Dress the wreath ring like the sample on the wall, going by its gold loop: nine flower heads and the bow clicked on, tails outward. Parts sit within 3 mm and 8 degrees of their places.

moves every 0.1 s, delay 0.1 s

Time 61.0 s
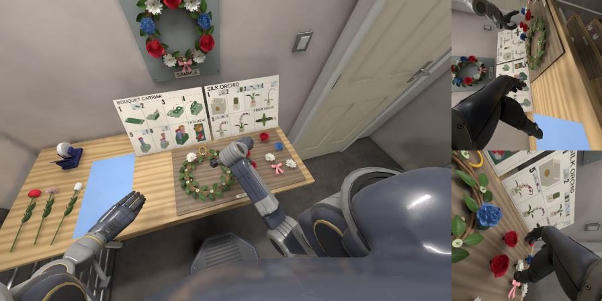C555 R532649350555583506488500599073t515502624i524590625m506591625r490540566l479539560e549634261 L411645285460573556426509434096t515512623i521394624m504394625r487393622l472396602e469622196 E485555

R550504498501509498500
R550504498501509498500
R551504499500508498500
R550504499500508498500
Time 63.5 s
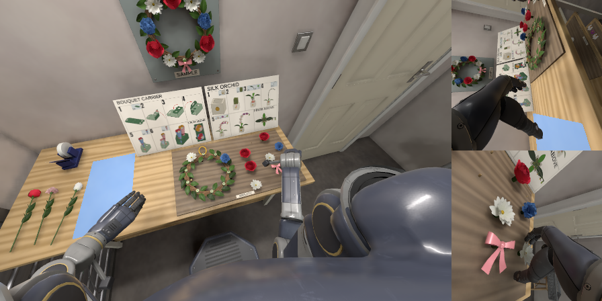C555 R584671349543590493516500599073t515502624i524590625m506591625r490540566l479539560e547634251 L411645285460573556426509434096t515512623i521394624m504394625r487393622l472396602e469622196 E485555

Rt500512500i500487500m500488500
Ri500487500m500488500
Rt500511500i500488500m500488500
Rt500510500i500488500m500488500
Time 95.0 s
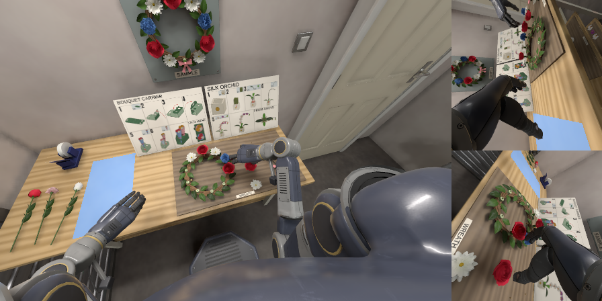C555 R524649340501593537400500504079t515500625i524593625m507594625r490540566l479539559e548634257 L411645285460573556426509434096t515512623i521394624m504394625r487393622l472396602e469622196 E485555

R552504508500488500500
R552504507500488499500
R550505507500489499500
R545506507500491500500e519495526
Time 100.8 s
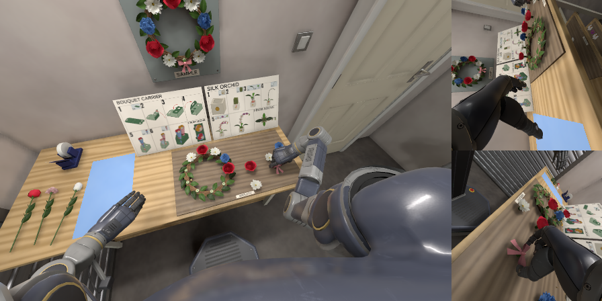C555 R565668347495599516404500472030t515516624i515578625m506544566r490540559l479540553e562629283 L411645285460573556426509434096t515512623i521394624m504394625r487393622l472396602e469622196 E485555

R466483485
R457486481
R453489480t500504499i501495499m500500501r500501500
R452491479t500503499i501496499l500500501
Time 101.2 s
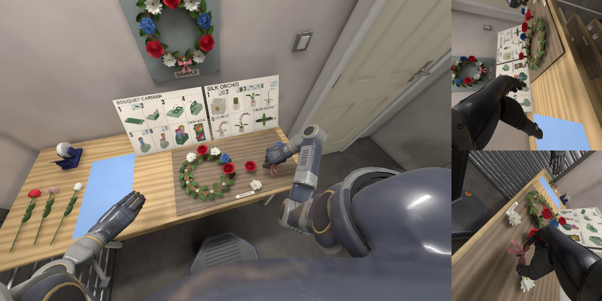C555 R552661341495598517404500473029t515517625i515578625m506545564r490541558l479541553e556632276 L411645285460573556426509434096t515512623i521394624m504394625r487393622l472396602e469621196 E485555

R453492479t499502500i500498500m500499503r500500502
R453492479t500503500i500497500l500499502
R453492479t500506500i500495500
R453492479m500500499r500500499l501500500
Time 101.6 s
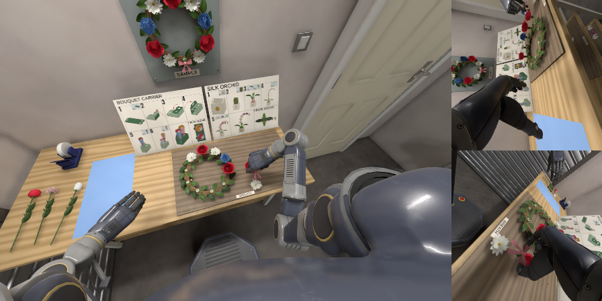C555 R528657331496599517404500472029t515517624i515577625m506544567r490541560l478540554e550634264 L411645285460573556426509434096t515512623i521394624m504394625r487393622l472396602e469622196 E485555

R453493479
R453493479t500504500m500501500r499500500
R453493480t500503500i500496500m500500502l500500501
R454494480t500502500i500497500r500500502
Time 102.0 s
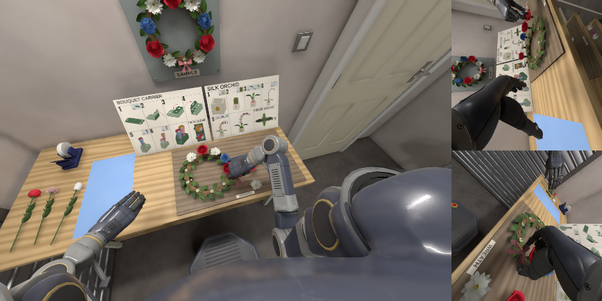C555 R508654322496599516404500472028t515517625i515577625m506544566r490541559l479541554e550634258 L411645285460573556426509434096t515512623i521394624m504394625r487393622l472396602e469622196 E485555

R455497480i500498500m500499503r500500502l500499502
R460500482r500500502
R468504485m500500502r500499502l500499502
R479509490t500502500i500499500m500500502
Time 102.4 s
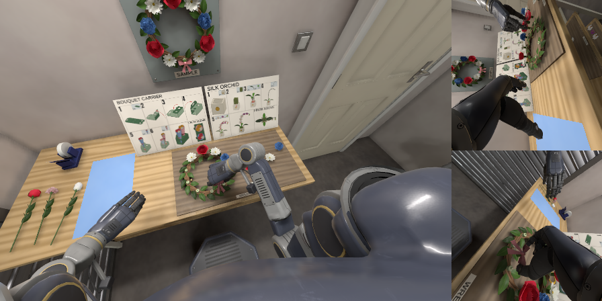C555 R489653314496599516404500472028t515517625i515577626m506543570r490541562l478540556e551634258 L411645285460573556426509434096t515512623i521394624m504394625r487393622l472396602e469622196 E485555

R489511494r500500502
R496508498l501500501
Rt500502499m500500501r500500501
R501500499500501500500
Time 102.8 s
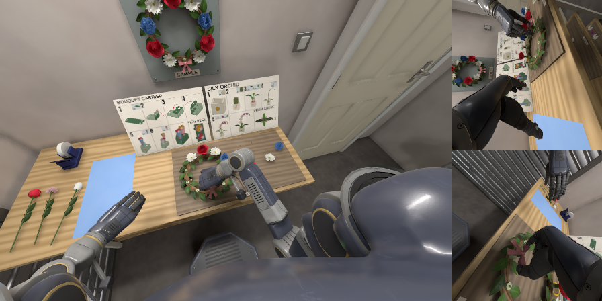C555 R484657312495599516404500473029t515516625i515578626m506543571r490541563l478539557e551634257 L411645285460573556426509434096t515512623i521394624m504394625r487393622l472396602e469622196 E485555

hold
Rt501504500i501495500
Rt501508499i501491499m500500498r500500499l500500499
Rt501510499m500500497r500500497l500500498
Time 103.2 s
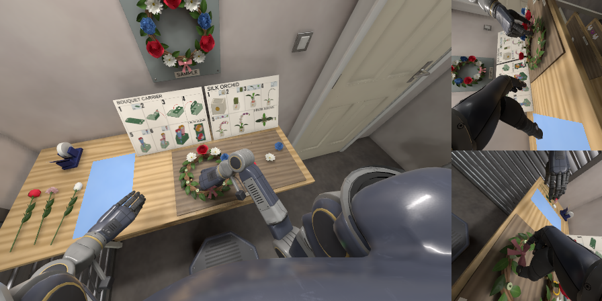C555 R484657312496599516404500473031t515515624i515579626m506543572r490541564l479539558e551634257 L411645285460573556426509434096t515512623i521394624m504394625r487393622l472396602e469622196 E485555

R501499500m500500497
Rt500510499m500500497r500500497l501501498
Ri501490499m500500497r500500497l501501498
hold
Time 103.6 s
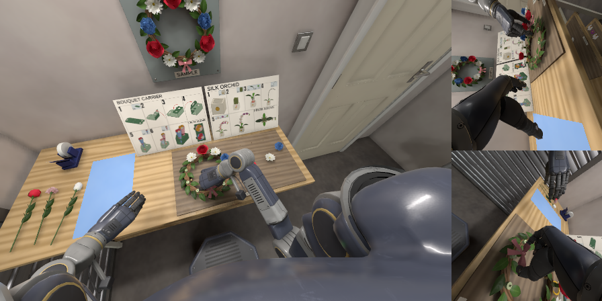C555 R484657312496599516404500473032t515515624i515580626m506543568r490541561l479540555e551634257 L411645285460573556426509434096t515512623i521394624m504394625r487393622l472396602e469622196 E485555

Rm500501498r500501498l500501498
hold
R501502500
R501505500m500500499r500501499l500500499
R500506500
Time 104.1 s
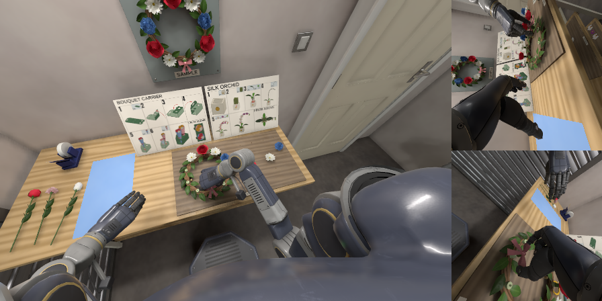C555 R484657313496599516404500473033t515514624i515580626m506544566r490541558l479541553e551634257 L411645285460573556426509434096t515512623i521394624m504394625r487393622l472396602e469622196 E485555

R500505500
R500503499
R501502499
R501502499
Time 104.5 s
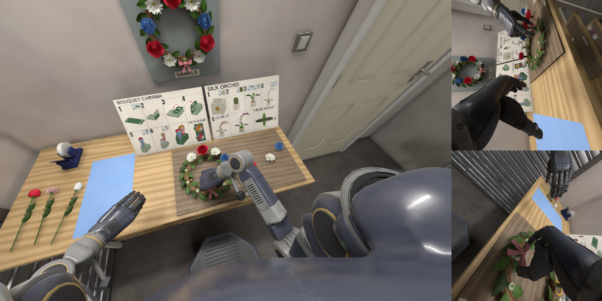C555 R484659313496599516404500473033t515514624i515580626m506544565r490542558l478541552e551634256 L411645285460573556426509434096t515512623i521394624m504394625r487393622l472396602e469622196 E485555

R500502499
R500503499
R501503499
R501502499
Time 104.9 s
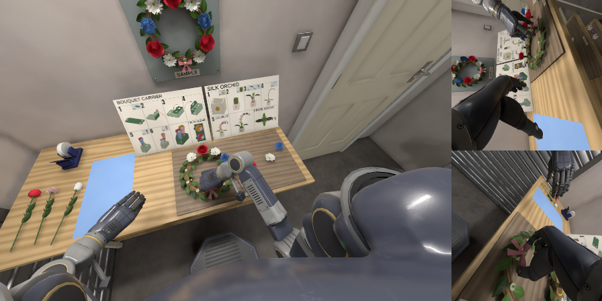C555 R484661313496599516404500473033t515514624i515580626m506544565r490542558l478541552e551634255 L411645285460573556426509434096t515512623i521394624m504394625r487393622l472396602e469622196 E485555

hold
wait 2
Rt500505500i500495500
Rt501500500i500499500
Rt500499500i500501500
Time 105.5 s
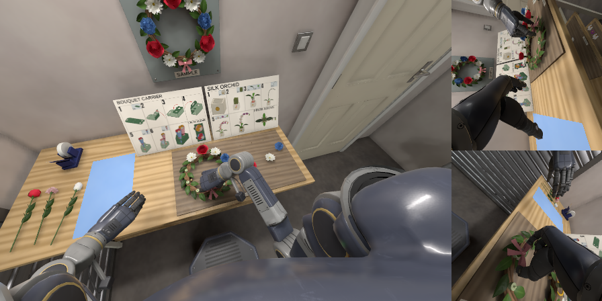C555 R484661313496599516404500473033t515514624i515580626m506544565r490542558l478541552e551634255 L411645285460573556426509434096t515512623i521394624m504394625r487393622l472396602e469622196 E485555

Rt500497500i500503500
Rt500496500i500504500
Rt500492500i500508500m500500502r500500502l500500502
Rm500499505r500500503
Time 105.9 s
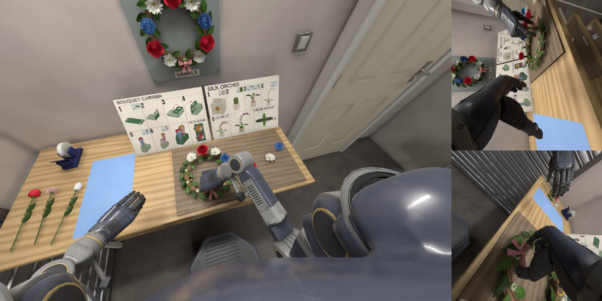C555 R484661313496599516404500473038t515511625i515583626m506544565r490542558l478541552e551634255 L411645285460573556426509434096t515512623i521394624m504394625r487393622l472396602e469622196 E485555

Rm500499507r500499504l500498505
Ri500501500m500500506r500500504
Rm500500504l500500503
Rr500500502l501500502
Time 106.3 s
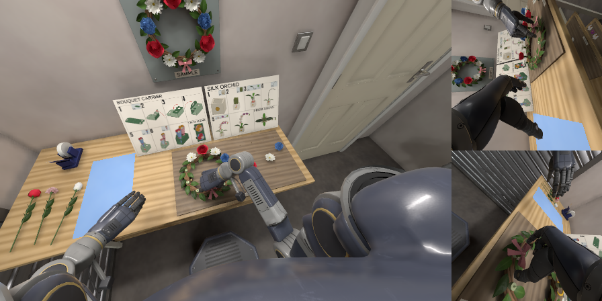C555 R484661313496599516404500473047t515504625i515590626m506543572r490542562l478539557e551634255 L411645285460573556426509434096t515512623i521394624m504394625r487393622l472396602e469622196 E485555

Rr499500502
Rm500500501
Rr500499501l500500501
Rr500499501
R500493500
R500482500r500499501
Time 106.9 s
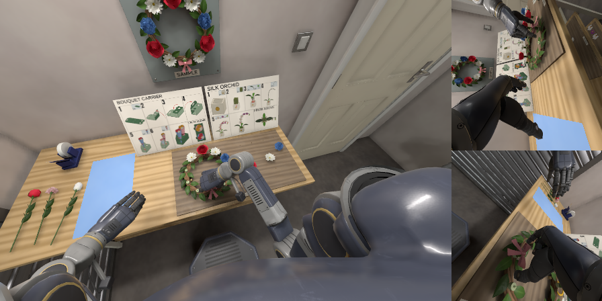C555 R484661313496599516404500473047t515504625i515590626m506543574r490541565l479539559e551634255 L411645285460573556426509434096t515512623i521394624m504394625r487393622l472396602e469622196 E485555

R508475504501500500500
R521474513503501501500
R533480521504503501500
R540489526506504501500
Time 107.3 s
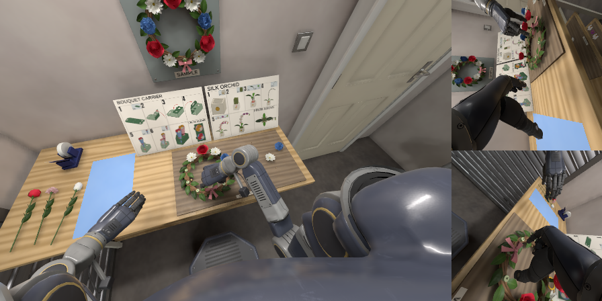C555 R490651317495598519403500475047t515504625i515590626m506543574r490540566l479539559e550634259 L411645285460573556426509434096t515512623i521394624m504394625r487393622l472396602e470622196 E485555

R542495528507504502500
R542498528507504502500
R543500528507505501500
R543500528508505500500
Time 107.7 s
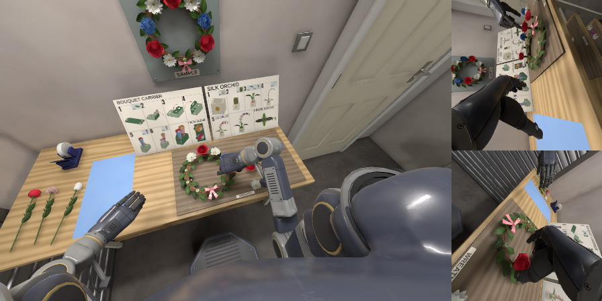C555 R508648330493595529402499481047t515504625i515590626m506543574r490540566l479539559e549634258 L411645285460573556426509434096t515512623i521394624m504394625r487393622l472396602e469622196 E485555

R542500527509505501500
R542500527509506501500
R542500528508506500500
R542500528508505500500
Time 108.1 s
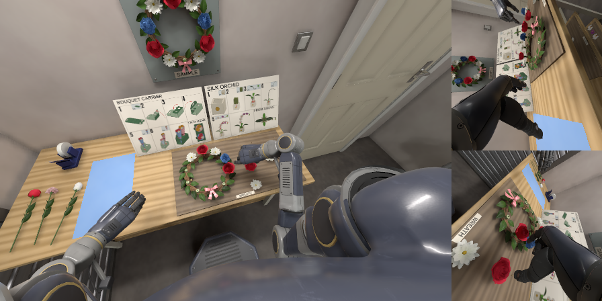C555 R527648343495591542401499489047t515504625i515590626m506543574r490540566l479539559e549634262 L411645285460573556426509434096t515512623i521394624m504394625r487393622l472396602e469622196 E485555

R541500527509505500500
R541500527509506500500
R542500528508506500500
R542500528508505500500
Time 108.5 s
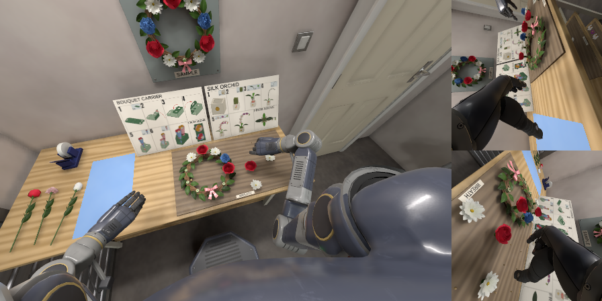C555 R543648355498585552400500496047t515504625i515590626m506543574r490540566l479539559e551634267 L411645285460573556426509434096t515512623i521394624m504394625r487393622l472396602e469622196 E485555

R541501527508505500500e513496517
R540503527508505499500
R538505525507504499500
R533507521506503500500
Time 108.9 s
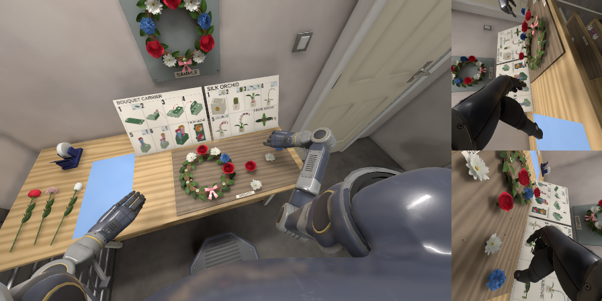C555 R561649368502579562400500504047t515504625i515590626m506543574r490540566l479539559e556632275 L411645285460573556426509434096t515512623i521394624m504394625r487393622l472396602e469622196 E485555

R525509516504503499500
R515512510502502499500
R508510504
R503504501501500500500
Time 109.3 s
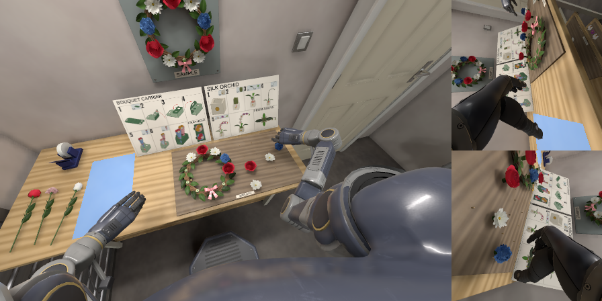C555 R573654376505575566400500507047t515504625i515590626m506543574r490540566l479539559e559630281 L411645285460573556426509434096t515512623i521394624m504394625r487393622l472396602e469622196 E485555

hold
hold
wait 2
R499499498
hold
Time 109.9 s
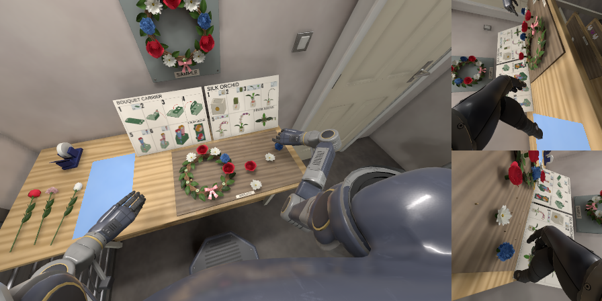C555 R573655377505575566400500507047t515504625i515590626m506543574r490540566l479539559e560630281 L411645285460573556426509434096t515512623i521394624m504394625r487393622l472396602e469621196 E485555

R499499498
R499499499
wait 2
Ri501501500m500500501
Rt500496500i502505500m499501511
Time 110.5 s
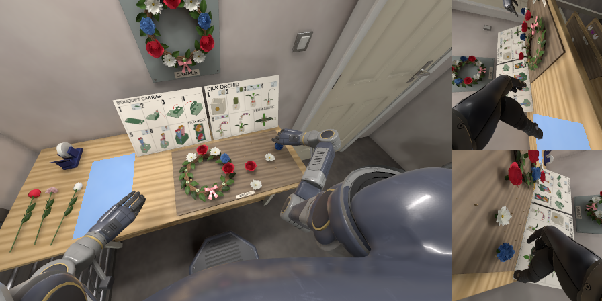C555 R573655376505575566400500507047t515504625i515590626m506543574r490540566l479539559e560630281 L411645285460573556426509434096t515512623i521394624m504394625r487393622l472396602e469622196 E485555

Rt500490500i505511500m499514534
Rt500486499i506513499m499544547
Rt500488498i507510498m501558537
Rm501542516
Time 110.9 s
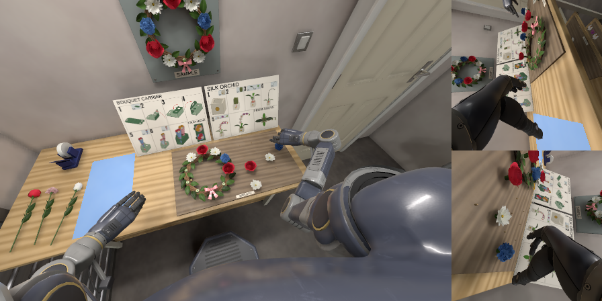C555 R573655376505575566400500507086t515491624i522604625m505581623r490540566l479539559e560630281 L411645285460573556426509434096t515512623i521394624m504394625r487393622l472396602e469621196 E485555

Rm501525502
hold
hold
hold
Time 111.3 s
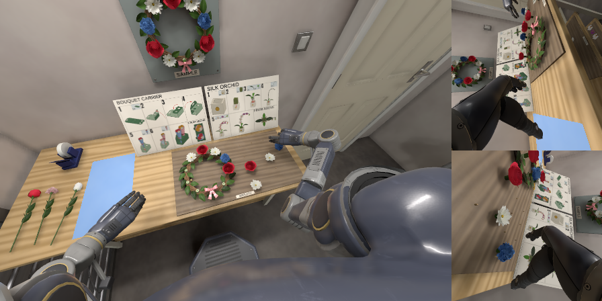C555 R573655376505575566400500507096t515488623i524602625m506606626r490540566l479539559e560630281 L411645285460573556426509434096t515512623i521394624m504394625r487393622l472396602e469622196 E485555

Rm500501500
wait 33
R500508500494500500500t500512502i500495501m500494500
R501518501489500501500t500518502i500489501m500488500
R500523501488500501500t500516501i500491500m500489500
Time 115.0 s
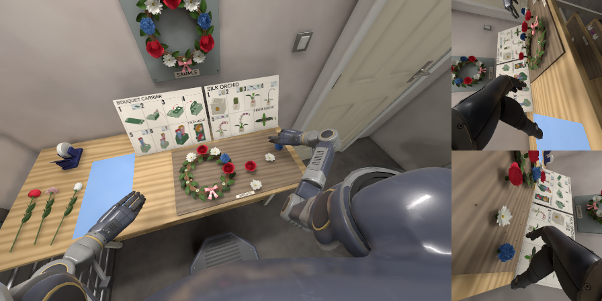C555 R573656377505577564400500507096t515490623i524602626m506605626r490540566l479539559e560630282 L411645285460573556426509434096t515512623i521394624m504394625r487393622l472396602e469622196 E485555

R500523500491500501500t500509500m500489500
R500519499495500500500t500504500i500494499m500495500
R500513498i500498500m500495500
R500506498i500497500m500495500
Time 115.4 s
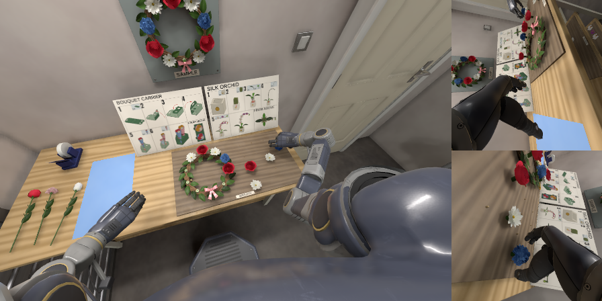C555 R573667376504585553400500507068t515507625i524590626m506591626r490540566l479539559e562628285 L411645285460573556426509434096t515512623i521394624m504394625r487393622l472396602e469621196 E485555

Rt500503500i500501500m500499500
Rt501515499i500494500m500494499r500500498l500500499
Rt500501500i500501500m500498500r500501500l501500500
Rt500504500i500497500m500495500r500500497l501500497
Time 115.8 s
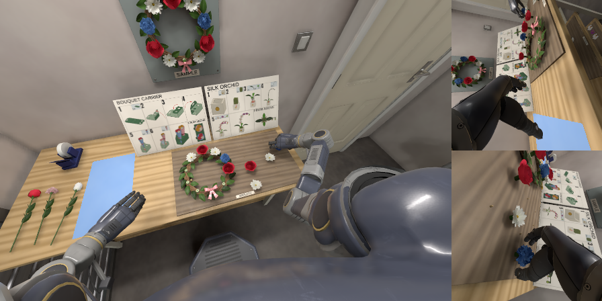C555 R573668376504585553400500507061t515512625i523588626m506587625r490540566l478539559e562628285 L411645285460573556426509434096t515512623i521394624m504394625r487393622l472396602e469621196 E485555

R499499499t499502500i500496499m500494500r500500501l500500501
Rt500509500i500490500m500488500l500500501
Rt500503500i500489500m500489500
Rt500503500i500489500m500495500
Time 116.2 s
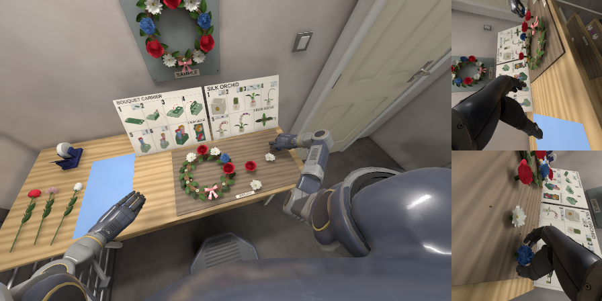C555 R573668376504585553400500507048t515517625i523582625m506579625r490540565l479539559e562628285 L411645285460573556426509434096t515512623i521394624m504394625r487393622l472396602e469621196 E485555

Rt500498500i500494500m500501500
Rt500502500i500499500m500499500
Rt501507499i500499499m500496499r500500498l500500498
Rr500500497
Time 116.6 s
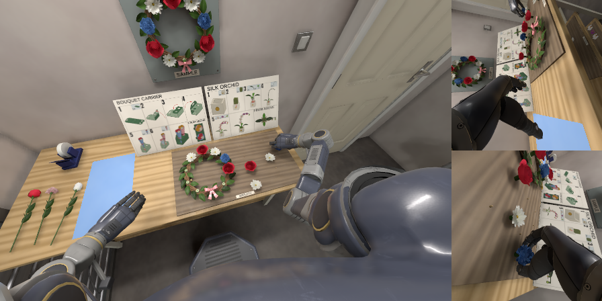C555 R573668376504585553400500507043t515517625i524574626m506575626r490540566l479539559e562628285 L411645285460573556426509434096t515512623i521394624m504394625r487393622l472396602e469621196 E485555

Rt501507499i500497499m500495499l501500497
Rr500500497
Rr500500497l501501498
Rt500506499m500497499l500501498
R500498499
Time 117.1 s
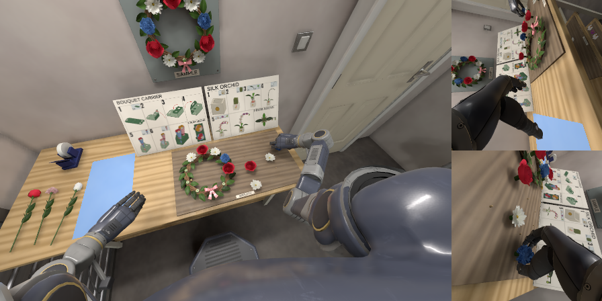C555 R573668376504585553400500507039t515519624i524574625m506573625r490540561l479540556e562628285 L411645285460573556426509434096t515512623i521394624m504394625r487393622l472396602e469621196 E485555

R499489499r500501498l500501498
R497479498
R485473495500501500500
R470471490500502500500
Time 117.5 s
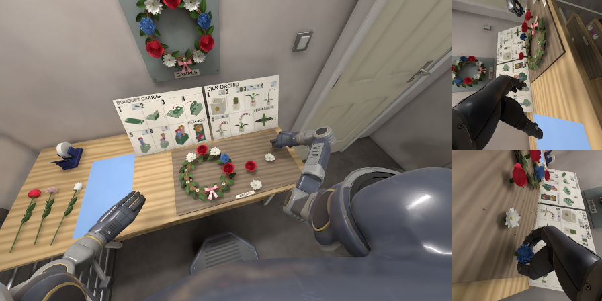C555 R572662376504585553400500508039t515520624i524574625m506573625r490541559l479541553e562628285 L411645285460573556426509434096t515512623i521394624m504394625r487393622l472396602e469621196 E485555

R459475486500503500500
R452482484500504500500
R449487484500504500500
R449490484500504501500
